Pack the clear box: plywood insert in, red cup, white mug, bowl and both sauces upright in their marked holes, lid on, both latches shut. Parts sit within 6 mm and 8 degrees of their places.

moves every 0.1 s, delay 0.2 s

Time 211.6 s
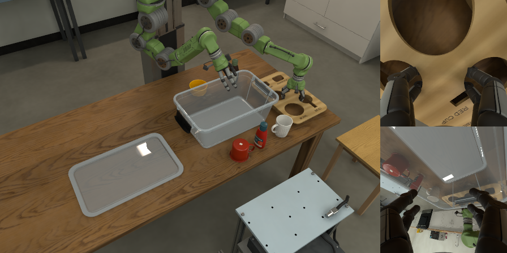C547 R551741552552583479513516598102t519441646i518559647m482559646r482440646e468738598 L643794577500600500403500526058t518541646i518466645m482469645r482533645e584720626

Lr500482496
L499492501i500518497
L499486501
L498483500
L498483501
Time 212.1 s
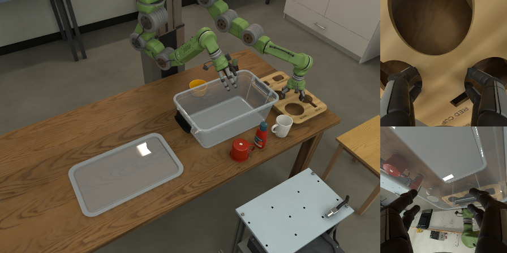C547 R551741552552583479513516598102t519441646i518559647m482559646r482440646e468738598 L643793577500600500404500526057t518540646i518466645m482469644r482532645e584720626

L498488501
hold
hold
hold
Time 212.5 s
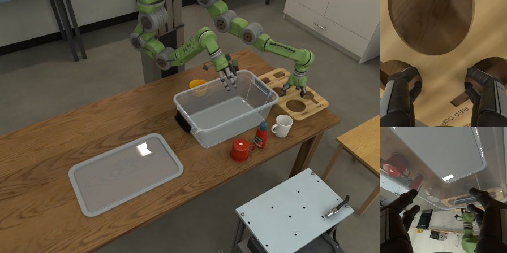C547 R550741552552583479513516598102t519441646i518559647m482559646r482440646e468738598 L643787577500600500403500526057t518540646i518466645m482469644r482532645e584718627

R498499498501502500500 L499496501
R496499496502505499500e501501497 L501492499
R492499492504510498500 L510481491498504497500
R489499487507514497500 L521470482496508493500
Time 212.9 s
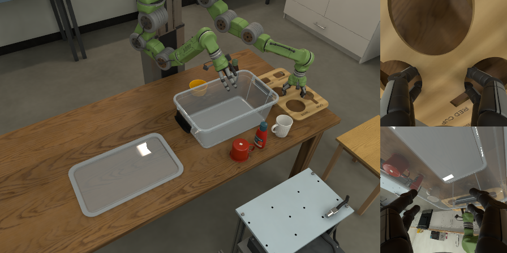C547 R550741552551583479514516598102t519441646i518559647m482559646r482440646e468737598 L643788577500600500403500526057t518540646i518466645m482469644r482532645e584718627

R486499481510519496500 L526461477495511490500
R483499477512524495500 L524460476495512490500
R479499472514530495500 L517459477495512491500
R475498468516534494500 L509458478495513491500
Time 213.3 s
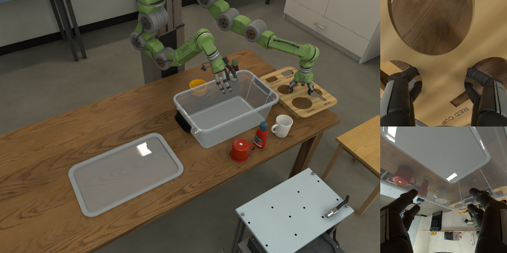C547 R546740546551583477535505594102t519441646i518559647m482559646r482440646e467737597 L651777570508600495407510536057t518540646i518466645m482469644r482532645e587711623

R474498466517536492500 L499458480495513491500
R473498465517538491500 L490459482496513492500
R472498464517539491500 L480459483498513494500
R473499463516539491500 L472460484499513495500
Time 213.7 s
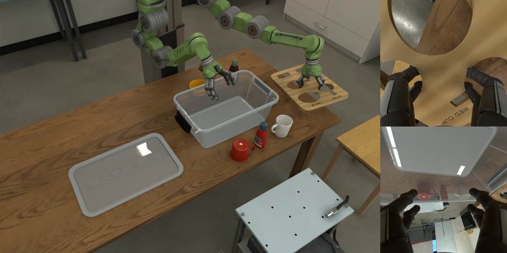C547 R537740532547584473574480565102t519441646i518559647m482559646r482440646e465733595 L656760560519597484418525551057t518540646i518466645m482469644r482532645e587706621

R473499463515539490500 L464462486499513495500e482506496
R473498464515539490500 L457464487500514496500
R472498464515539489500 L453466488501514498500
R473499464514540489500 L450469488502514499500
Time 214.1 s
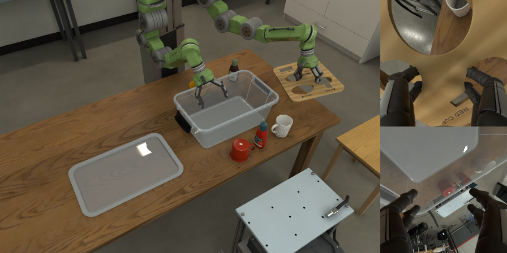C547 R525740516542585468590457506102t519441646i518559647m482559646r482440646e465731590 L645743552524594476432534565057t518540646i518466645m482469644r482532645e579708620

R473498464513540488500 L448471488502514499500
R473498464513540488500 L447474488502514500500
R473498464512539487500 L446477488503514501500
R474498465511539486500 L446480488504514501500
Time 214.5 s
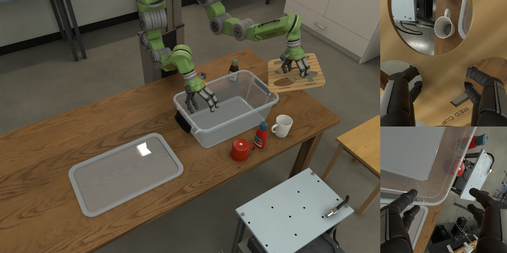C547 R512739500537586464567448447102t519441646i518559647m482559646r482440646e464727583 L624729547523593472449536578057t518540646i518466645m482469644r482532645e569708619

R474498466511539486500 L444483488505515502500
R476498467510536487500 L443487489505515502500
R479498471508532489500 L443490490506514502500
R482498476506528490500 L442493491507515503500
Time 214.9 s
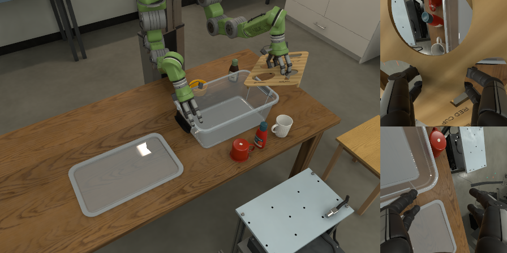C547 R500739485532586460513454412102t519441646i518559647m482559646r482440646e462722576 L601721542517595472468532589057t518540646i518466645m482469644r482532645e559703617

R486498482505522492500 L441496492507515504500
R490498486503517494500 L442499493508515504500
R493498491502512496500 L445505494509515503500
R496499496501507497500 L448511495509514503500
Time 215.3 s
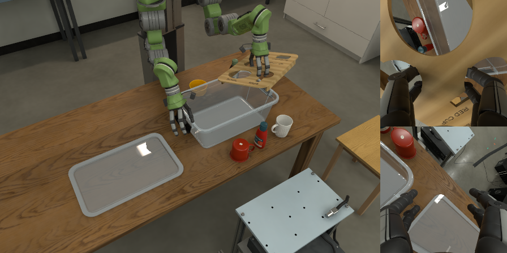C547 R492739473528586457469466411102t519441646i518559647m482559646r482440646e461718569 L575718538508597477488524596057t518540646i518466645m482469644r482532645e548697615

R498499499 L454519497509513503500i499518497m499520497r499482497
Re502520487 L462525498508511503500
L469532499507510503500
R501498502 L476537499506508502500i499518497m499521496r499482497
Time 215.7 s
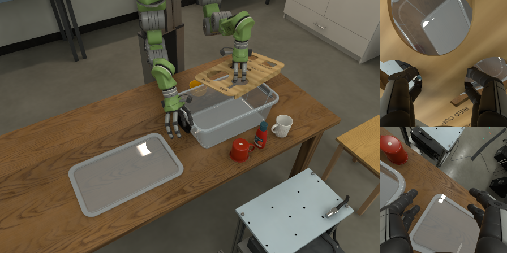C547 R489739470527585456457470415102t519441646i518559647m482559646r482440646e461718567 L553723536501599489508511599057t518540646i518466645m482469645r482532645e539693613

L484544500505507501500
L490550501504506501500
L494554502503504501500
L498554502502503500500
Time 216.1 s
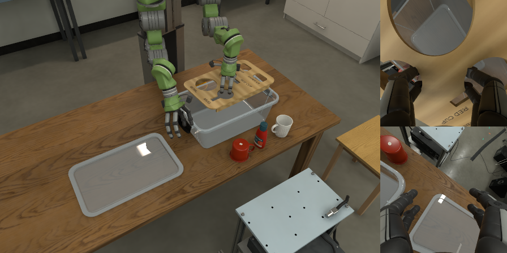C547 R489739470527585455457469415102t519441646i518559647m482559646r482440646e461718567 L542740535498600499521502598057t518539646i518466645m482468645r482532645e535701610

L500548502501502500500
L500539502
L501526502
L501515502
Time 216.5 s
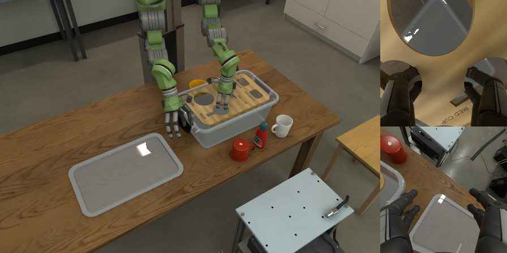C547 R489739470527585455457469415102t519441646i518559647m482559646r482440646e461718567 L540764536497600503526498597057t518539646i518466645m482468645r482532645e534715610

L500505502i499518497m499521495r499482496
L500501502i499518497m499521495r499482496
Li499518497m499521495r499482496
Li499518497m499521496r499482496
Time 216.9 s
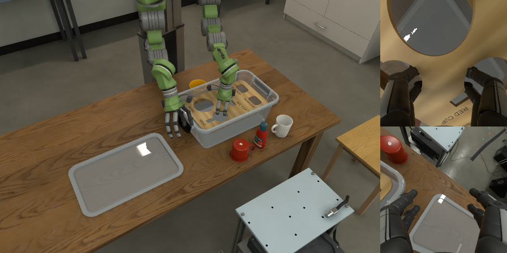C547 R489739470527585455457469415102t519441646i518559647m482559646r482440646e461718567 L540772536497600503526498597057t518539646i518466645m482468645r482532645e534720611

Li499518497m499520496r499482496
Li499518497m499520496r499482496
Li499518497m499520496r499483496
R501498503 L501498503i499518497m499520496r499483496
Li499518497m499520496r499483497
Lt501484497i499518497m499520496r499483497
Li499518497m499520496r499483497
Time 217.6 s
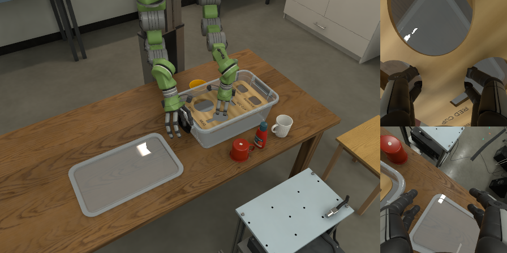C547 R489739470527585456457469415102t519441646i518559647m482559646r482440646e461718568 L540772536497600503526498597057t518539646i518466645m482469645r482532645e534720611

Re503520488 Li499518497m499520496r499482497e501507495
Lt500485498i499518497m499520496r499482497e500507495
Li499518497m499520496r499482497
L500500502500500499500i499518497m499520496r499482496
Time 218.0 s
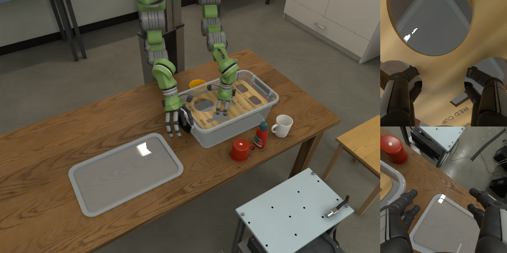C547 R490738470527585456457469415102t519441646i518559647m482559646r482440646e461721566 L540772536497600503526498597057t519539645i518466645m482469645r482532645e534721611

L500505503i499518497m499520496r499482496
L500512503500501499500i499518497m499520496r499482496
L500519503500501498500i499518497m499520496r499482497
L500525502i499518497m499520496r499483497
